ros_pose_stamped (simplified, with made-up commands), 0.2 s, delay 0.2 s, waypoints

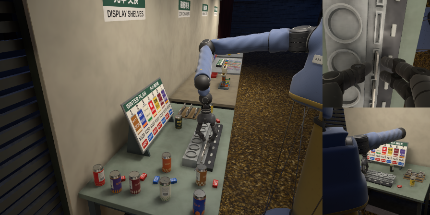R 602 -316 86, -7 7 -100, -77 63 10, 14, tips 0 -19 177, 15 18 178, -15 18 178. Base. Camera 1285 725 797, -32 -87 -38, -94 35 -1
pose: {position: {x: 0.6018, y: -0.3165, z: 0.0856}, orientation: {x: 0.426, y: -0.903, z: -0.045, w: 0.017}}
gripper: {position: 0.0144}
thumb: {thumb_x: 0.0000, thumb_y: -0.0191, thumb_z: 0.1766}
index: {index_x: 0.0152, index_y: 0.0178, index_z: 0.1777}
middle: {middle_x: -0.0152, middle_y: 0.0178, middle_z: 0.1780}
base: {forward: 0.0000, left: 0.0000, turn_left: 0.000}

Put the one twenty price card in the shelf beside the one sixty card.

pose: {position: {x: 0.5843, y: -0.3633, z: 0.1156}, orientation: {x: 0.427, y: -0.903, z: -0.038, w: 0.014}}
gripper: {position: 0.0147}
thumb: {thumb_x: 0.0000, thumb_y: -0.0186, thumb_z: 0.1763}
index: {index_x: 0.0152, index_y: 0.0182, index_z: 0.1777}
middle: {middle_x: -0.0152, middle_y: 0.0180, middle_z: 0.1778}
base: {forward: -0.0001, left: -0.0001, turn_left: -0.001}
